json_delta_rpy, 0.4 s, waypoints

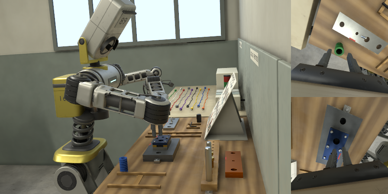R 279 22 85, 1 0 -100, -85 -53 -1, 17. L 192 550 80, 0 0 -100, 26 -97 0, 50. Base. Camera 564 -1435 485, -21 96 -16, 98 21 -7

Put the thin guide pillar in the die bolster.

{"right": {"position": {"x": 97.4, "y": -124.5, "z": 40.4}, "rotation": {"roll": -0.2, "pitch": 0.3, "yaw": -14.3}, "grip": 0.30}, "left": {"position": {"x": 0.1, "y": -0.3, "z": 0.3}}, "base": {"forward": -0.1, "left": 0.0, "turn_left": 0.0}}
